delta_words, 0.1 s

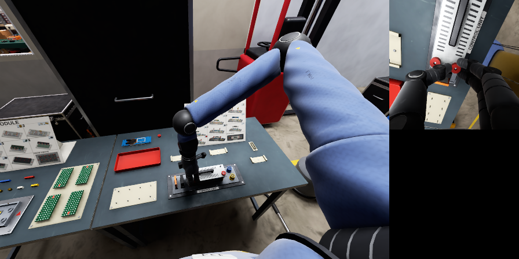R -25 679 364, 0 100 0, 41 0 -91, 10, tips 0 -16 175, 15 15 177, -15 18 178. Base. Head -12 43. Camera 778, 0 68 73, 100 0 0

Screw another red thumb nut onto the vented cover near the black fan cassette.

R right 0 cw 18 close 10t500518491i500488495m500480492 B500500500 E499500
